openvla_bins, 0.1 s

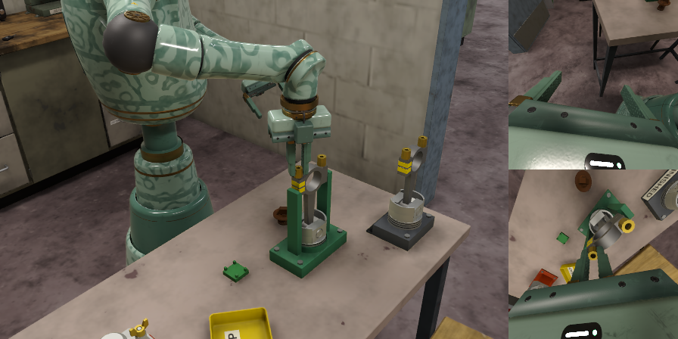R 87 -3 1012, 3 86 51, 98 -11 14, 15. L 65 -201 1644, 52 81 -28, -85 44 -29, 110. Base. Camera 1555, -4 -86 -52

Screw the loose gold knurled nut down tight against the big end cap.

128 128 128 129 162 147 0 128 128 128 128 128 128 255 128 128 128
